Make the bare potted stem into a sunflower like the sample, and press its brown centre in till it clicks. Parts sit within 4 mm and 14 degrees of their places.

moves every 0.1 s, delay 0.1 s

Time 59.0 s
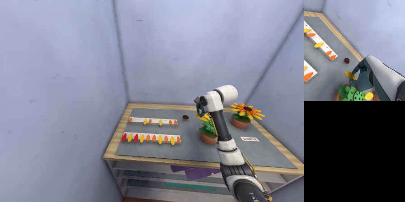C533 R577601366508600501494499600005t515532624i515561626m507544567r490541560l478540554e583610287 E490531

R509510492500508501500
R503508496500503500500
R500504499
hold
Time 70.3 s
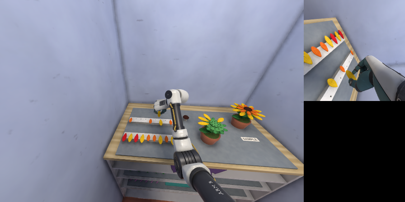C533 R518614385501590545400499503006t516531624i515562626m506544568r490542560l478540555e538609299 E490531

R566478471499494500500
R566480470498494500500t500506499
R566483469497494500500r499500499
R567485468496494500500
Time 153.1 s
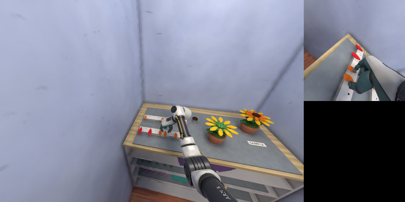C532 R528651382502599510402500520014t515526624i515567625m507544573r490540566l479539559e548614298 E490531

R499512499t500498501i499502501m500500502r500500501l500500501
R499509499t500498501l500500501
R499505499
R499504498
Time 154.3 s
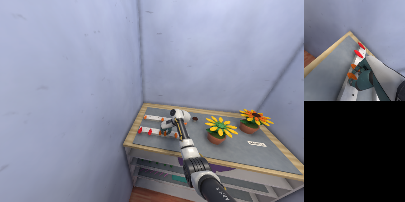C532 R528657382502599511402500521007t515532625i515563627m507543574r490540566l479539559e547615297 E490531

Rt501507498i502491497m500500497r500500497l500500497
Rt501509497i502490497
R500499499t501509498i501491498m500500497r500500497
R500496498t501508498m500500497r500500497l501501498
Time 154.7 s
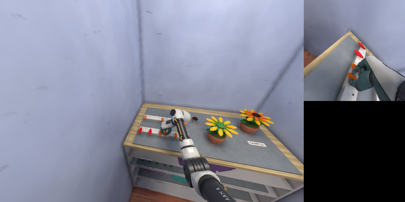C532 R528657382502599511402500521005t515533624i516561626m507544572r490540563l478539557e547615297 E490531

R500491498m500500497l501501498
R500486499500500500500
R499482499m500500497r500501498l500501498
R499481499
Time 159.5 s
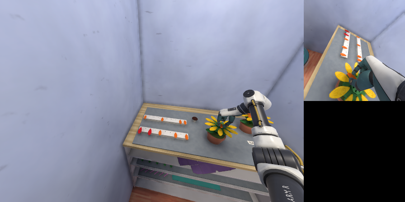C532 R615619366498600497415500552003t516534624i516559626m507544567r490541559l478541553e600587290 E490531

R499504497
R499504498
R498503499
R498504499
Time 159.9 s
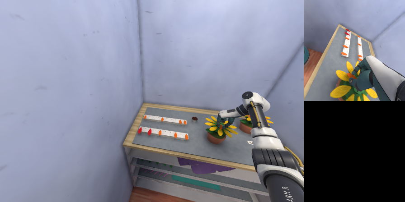C532 R615622366499600497414500551003t516534624i516559626m507544567r490541559l478541553e600588290 E490531

R499503498
R499503498
R499502498
hold
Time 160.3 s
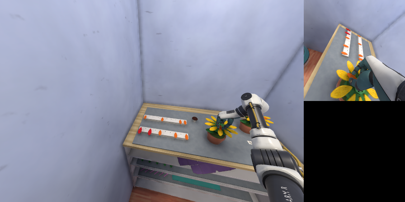C532 R615624366499600497414500551003t516534624i516559626m507544567r490541559l478541553e600588290 E490531

hold
Rt500506498
hold
hold
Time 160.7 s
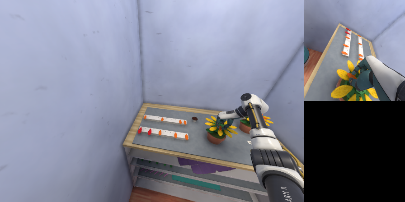C532 R615625366499600497414500551003t516534624i516559626m507544567r490541559l478541553e600588290 E490531

Rt500503499i501497499
Rt501500500i500501500
Rt500498500i499502500
Rt500496500i499504500
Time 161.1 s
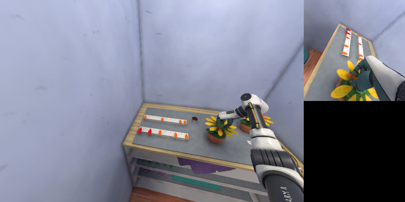C532 R615625366499600497414500551003t516533624i516560626m507544567r490541559l478541553e600588290 E490531

Rt499492500i499508499m500500502r500500502l500500501
Rm500500505r500499504l500499504
Rt500497500i500504499r500499505
Ri500501500m499500505r500499504
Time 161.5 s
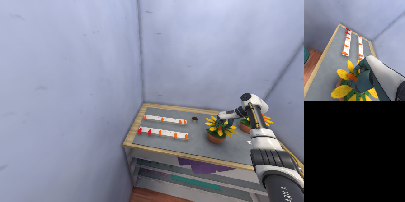C532 R615625366499600497414500551014t515526624i515567625m507544569r490541561l478541555e600588290 E490531

R499496498m499500502l500500502
R499491498m500500502r500500502
R496485498t499500500i500499500
R490479499m500500502
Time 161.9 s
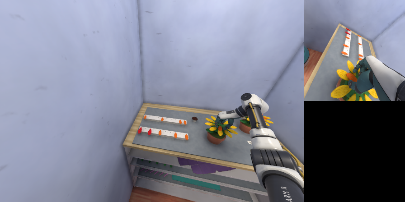C532 R615625366499600497414500551015t516526624i515569625m506543573r490540565l478540558e600588290 E490531

R479481501501498500500l501499501
R465488504501496500500
R450499507501495500500
R439506510501494499500
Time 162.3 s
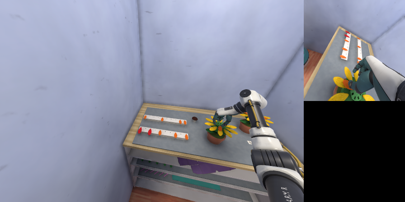C532 R608618368499600498413500549014t515526624i515568625m506543574r490540566l478539559e599589289 E490531

R433511511502494499500
R431513511502493499500
R431516511502493500500
R431517511502493500500
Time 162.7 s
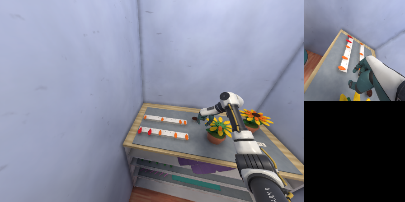C532 R584622372501600500409501542014t515526624i515568625m506543574r490540566l479539559e590599292 E490531

R431519511502493499500
R432520511502493499500
R432520511503493499500
R433521511503494500500
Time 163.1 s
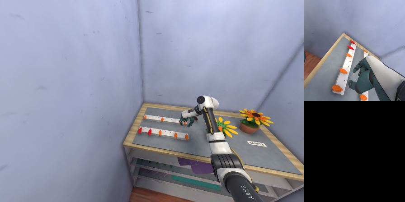C532 R557630377501600502406500533014t515526624i515568625m506543574r490540566l479539559e571608297 E490531

R438521509502494500500
R445520508502494499500
R451519507502495499500
R459518506502496500500
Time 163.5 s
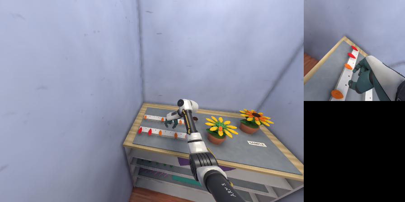C532 R535638381501600504403500526014t515526624i515568625m506543574r490540566l479539559e551610300 E490531

R468517505502497500500
R476516504
R485514502501499500500
R492510500
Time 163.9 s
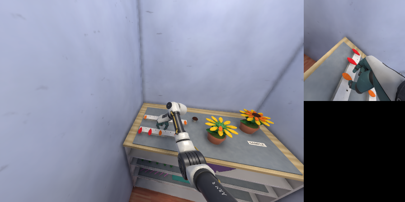C532 R520647384502600507402500520014t515526624i515568625m506543574r490540566l479539559e541609301 E490531

R498506499
hold
hold
hold
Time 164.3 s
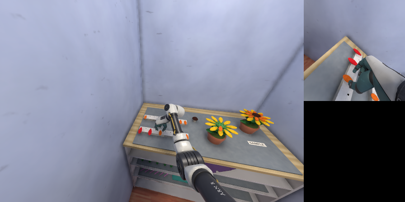C532 R518650384501600507402500520014t515526624i515568625m506543574r490540566l479539559e540610301 E490531

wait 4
R500498499
hold
hold
hold
R500502499
R500507498
R500511498
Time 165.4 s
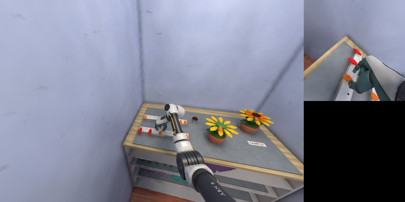C532 R518650384501600507402500520014t515526624i515568625m506543574r490540566l479539559e540610301 E490531

R499512498500501499500
R499511499
R499509499
R499505499
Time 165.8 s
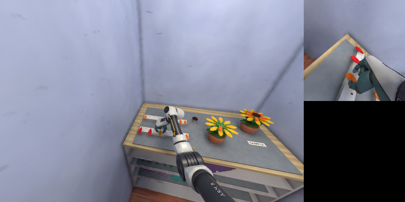C532 R518656384502600507402501521014t515526624i515568625m506543574r490540566l479539559e540610300 E490531

R499502499
R499500499
hold
hold
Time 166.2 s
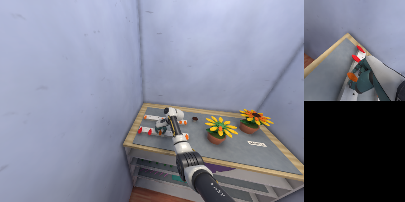C532 R518658384502600507402500521014t515526624i515568625m506543574r490540566l479539559e540610300 E490531

Rt500504500i500496500
hold
Ri500495500
Rt500503500i500495500
Rt500503500i500494500
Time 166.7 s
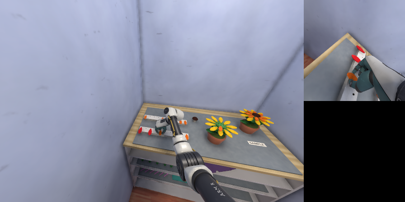C532 R518658384502600507402500521010t515530624i515566626m506543574r490540566l479539559e540610300 E490531

Ri501494500
Rt500501500i500497499
Rt500503499i501494498m500500499r500500499
Rt501505499i501493498m500500497r500500497l500500497
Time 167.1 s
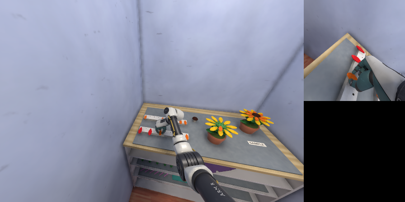C532 R518658384502600507402500521007t515531624i515563626m506543575r490540566l479539559e540610300 E490531

Ri501493498l501500497
Rt501505499m500500497r500500497
Rm500500497r500500497l501501498
R500497498m500500497l500501498
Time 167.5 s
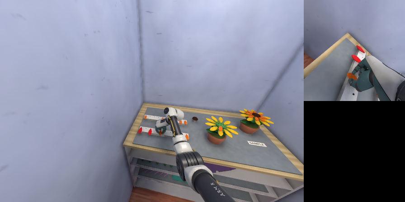C532 R518658384502600507402500521006t515532624i515561625m506544572r490540563l479539557e540610300 E490531

R500493498m500500497r500501497
R499488499
R499484499t501506499m500500497l500501499
R499482499
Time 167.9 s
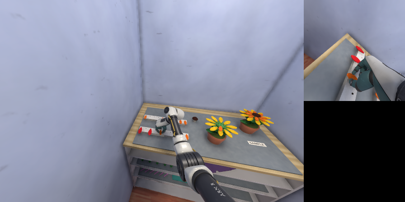C532 R518656384502600507402501521005t515532624i516560625m506544568r490541560l479540555e540610300 E490531

R499481499
R501480499500501500500
R504479500500504500500
R512476501499509500500
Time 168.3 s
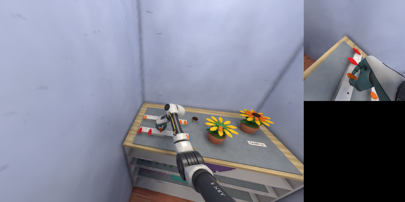C532 R519648384502600507402501522004t515533624i516560625m506544566r490541560l478541554e540610301 E490531

R522473502499517501500
R534470504499525501500
R543470505499532501500
R549469505499537501500
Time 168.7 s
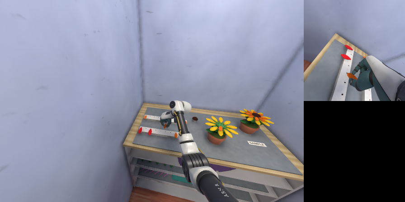C532 R529638386503600505411500545004t515533624i516560625m506544566r490541560l478541554e546611299 E490531

R554469505499541501500
R556471505499543501500
R556473505499544502500
R555475504499544502500
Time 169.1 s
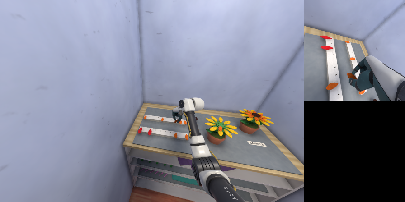C532 R550627388503600502448500585004t515533624i516560625m506544566r490541560l478541554e556613297 E490531

R555477502500544502500
R555479501500543502500
R555481500500544502500
R555482500500544502500
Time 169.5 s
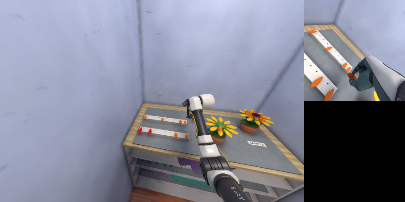C532 R572619390500600501504499600004t515533624i516560625m506544566r490541560l478541554e564612296 E490531

R553485499500543501500
R553486499501543501500
R552489498501543501500
R550491497501541501500t501506498r500501499
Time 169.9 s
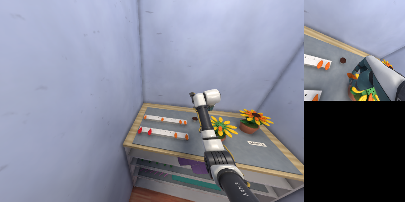C532 R593614390498600502559500581004t515533624i516560625m506544566r490541560l478541554e568606299 E490531

R546494495501538501500
R540497495501534501500
R534499495502529500500
R528502496502524500500
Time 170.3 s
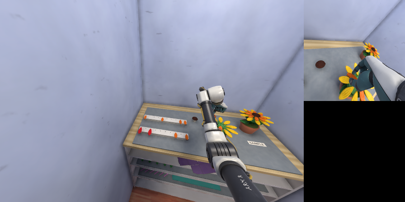C532 R611613389497600505591500542003t515534624i516560625m506544566r490542559l478541554e569598304 E490531

R521506496501519500500
R514508496500513500500
R506508497
R501505498
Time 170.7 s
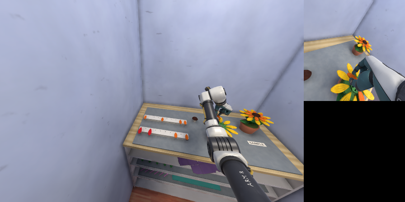C532 R619616388498600506598500520003t515534624i516560625m506544566r490542559l478541554e570593307 E490531

R499502498501500500500
hold
hold
hold
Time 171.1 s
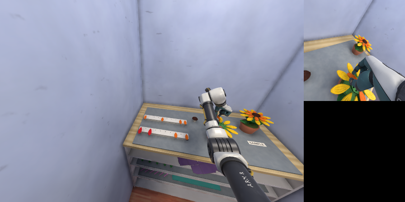C532 R619617388498600507598500520003t515534624i516560625m506544566r490542559l478541554e570594306 E490531

hold
R498499498
R498501497
R499503496
R500504497
R500504498
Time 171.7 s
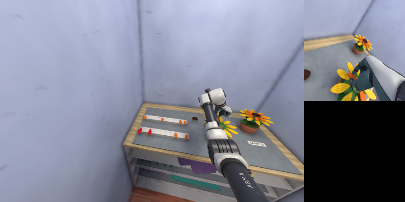C532 R619618387498600507598500520003t515534624i516560625m506544566r490542559l478541554e571595305 E490531

R499505498
R498504498
R498504499
R499504499
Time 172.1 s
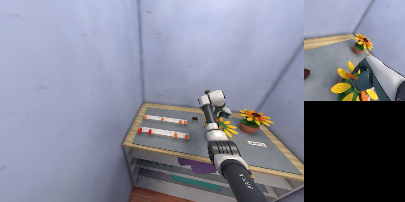C532 R619621387498600507598500520003t515534624i516560625m506544566r490542559l478541554e571596305 E490531

R499504499
R499504498
R499503498
R499504498
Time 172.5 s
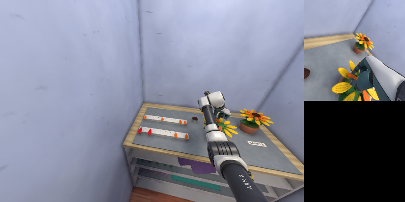C532 R619623387498600507598500520003t515534624i516560625m506544566r490542559l478541554e571597304 E490531

R499503498
R499503498
hold
hold
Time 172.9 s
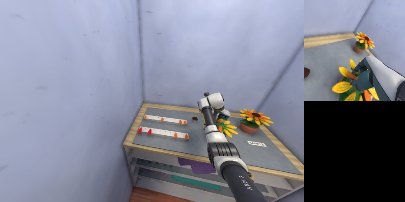C532 R619625387498600507598500520003t516534624i516560625m506544566r490542559l478541554e571598304 E490531

hold
Rt500503499i500497499
Rt500501500i500499500
Rt500498500i500502500
Rt500496500i500504500
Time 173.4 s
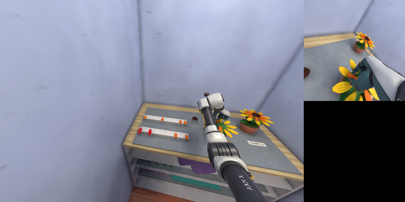C532 R619625387498600507598500520004t516533624i515561625m506544566r490542559l478541554e571598304 E490531

Rt500494500i500506500m500500502r500499501l500499501
Rt500494500m500500505r500499504l500500502
Rr500499505l500500502
Rm500500505l500500502
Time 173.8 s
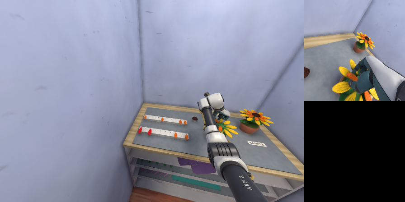C532 R619625387498600507598500520013t515527624i516567625m506544569r490541561l478541555e571598304 E490531

R499496499
R499491498r500500502l500500502
R496484498m500500502
R490478498500501500500r500500502l500500501
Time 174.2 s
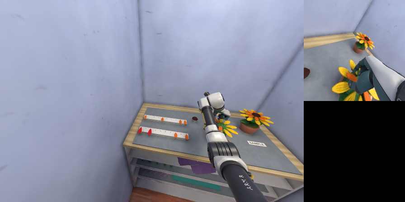C532 R619624387498600507598500520014t515526624i516567625m507544573r490541565l478541557e571598304 E490531

R477477499500503500500l501498502
R461483498500505500500
R445493496501507499500l501499501
R434504492501509499500
